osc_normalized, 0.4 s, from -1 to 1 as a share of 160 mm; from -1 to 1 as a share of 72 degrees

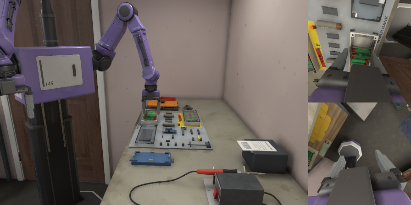R 415 -280 229, 0 0 -100, 0 -100 0, 94. L 320 392 66, 0 0 -100, -80 -60 0, 70. Base. Camera 1125 -410 439, -67 69 -27, 72 70 -1

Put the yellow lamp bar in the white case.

[0.000, 0.000, 0.000, 0.000, 0.000, 0.000, -1.00, 0.513, -0.016, 0.023, -0.002, 0.003, -0.281, -0.28, 0.000, 0.000, 0.000]
